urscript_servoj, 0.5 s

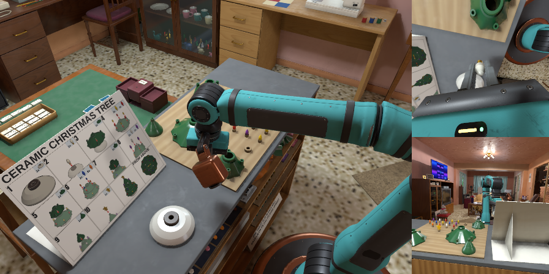R joints -2 -17 114 -1 83 -102, 482 13 126, 0 -1 -100, -97 -25 0, 21. Camera 227 590 812, 31 -67 -67, -91 -41 -1
servoj([-0.0344, -0.2944, 1.9863, -0.0088, 1.4489, -1.7841])
rq_move(207)

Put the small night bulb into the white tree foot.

servoj([-0.2184, -0.2342, 1.9370, 0.0039, 1.4383, -2.0130])
rq_move(214)
